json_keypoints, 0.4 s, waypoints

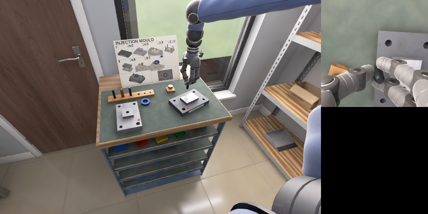R 792 -414 120, 0 1 -100, -97 -25 0, 0, tips 0 -11 177, 15 12 178, -15 6 178. Camera 135 -33 617, 69 -22 -69, -31 -95 0
{"arm": {"points": [791.4, -414.4, 239.6, 801.4, -411.3, 119.6, 782.0, -416.3, 119.5], "thumb": [0.0, -11.1, 176.9], "index": [15.2, 11.7, 178.5], "middle": [-15.2, 5.6, 177.8]}}

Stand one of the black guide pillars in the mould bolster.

{"arm": {"points": [779.0, -455.5, 222.6, 788.6, -453.0, 102.6, 769.0, -458.2, 102.6], "thumb": [0.0, -8.8, 176.1], "index": [15.2, 9.5, 177.7], "middle": [-15.2, 4.7, 177.5]}}
